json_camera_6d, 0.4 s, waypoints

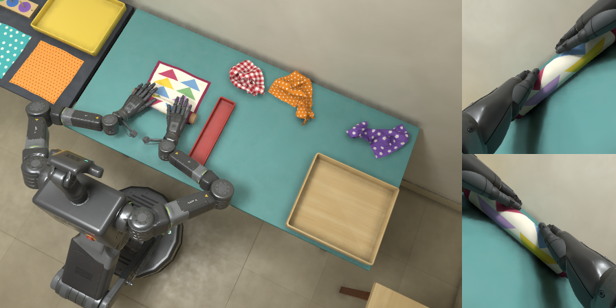R -246 -164 1742, 11 -24 96, 19 -95 -26, 30, tips 55 104 74, 27 143 97, 4 154 102, -17 145 98, -40 123 85. L -393 -231 1764, 31 -16 94, -51 80 30, 29, tips 56 -104 74, 27 -143 96, 4 -153 102, -18 -145 98, -40 -123 85. Base. Camera 1626, 1 -28 -96
{"right": {"position": [-0.246, -0.164, 1.742], "rotation": [-0.975, -0.214, 0.054, 0.193, -0.946, -0.260], "gripper": 0.030, "thumb": [0.055, 0.104, 0.074], "index": [0.027, 0.143, 0.097], "middle": [0.004, 0.154, 0.102], "ring": [-0.017, 0.145, 0.098], "little": [-0.040, 0.123, 0.085]}, "left": {"position": [-0.393, -0.231, 1.764], "rotation": [0.800, 0.576, -0.165, -0.515, 0.802, 0.303], "gripper": 0.029, "thumb": [0.056, -0.104, 0.074], "index": [0.027, -0.143, 0.096], "middle": [0.004, -0.153, 0.102], "ring": [-0.018, -0.145, 0.098], "little": [-0.040, -0.123, 0.085]}, "base": [0.000, 0.000, 0.000]}

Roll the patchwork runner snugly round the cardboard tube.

{"right": {"position": [-0.245, -0.166, 1.743], "rotation": [-0.975, -0.214, 0.054, 0.193, -0.946, -0.260], "gripper": 0.030, "thumb": [0.055, 0.104, 0.074], "index": [0.027, 0.143, 0.097], "middle": [0.004, 0.153, 0.102], "ring": [-0.018, 0.145, 0.098], "little": [-0.040, 0.122, 0.086]}, "left": {"position": [-0.392, -0.233, 1.766], "rotation": [0.800, 0.576, -0.165, -0.515, 0.802, 0.303], "gripper": 0.030, "thumb": [0.055, -0.104, 0.074], "index": [0.027, -0.144, 0.096], "middle": [0.004, -0.153, 0.102], "ring": [-0.018, -0.144, 0.098], "little": [-0.040, -0.123, 0.085]}, "base": [0.000, 0.000, 0.000]}
